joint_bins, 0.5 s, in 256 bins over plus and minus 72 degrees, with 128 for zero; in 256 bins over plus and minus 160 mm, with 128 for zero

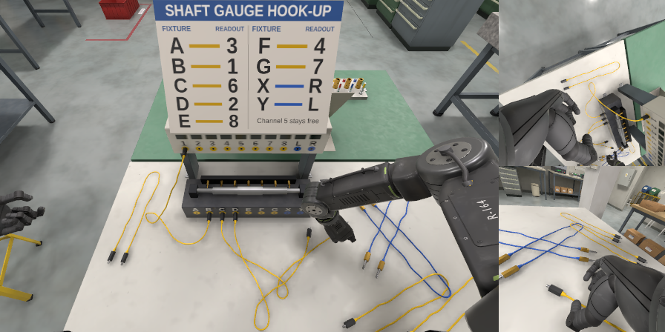R joints 74 27 -133 84 74 -75 -137, 415 -282 54, 35 -24 -91, -79 -59 -14, 23, tips 14 14 90, 13 64 91, 6 37 62, -9 34 56, -18 33 50. L joints 40 104 -73 96 152 -56 70, 364 442 313, 36 -92 -16, -1 -18 98, 23, tips 13 -15 90, 14 -64 91, 5 -36 63, -8 -34 56, -18 -33 50. Torso joints 940. Base. Head 0 53. Camera 129 2 753, 60 0 -80, 0 -100 0

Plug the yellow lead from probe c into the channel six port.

127 128 128 127 128 128 127 74 128 128 128 128 128 128 128 128 128 128 128 128 128 128 128 128 128 128 128 128 128 128 73 128 128 128 128 128 128 128 128 128 128 128 128 128 128 128 128 128 128 128 128 128
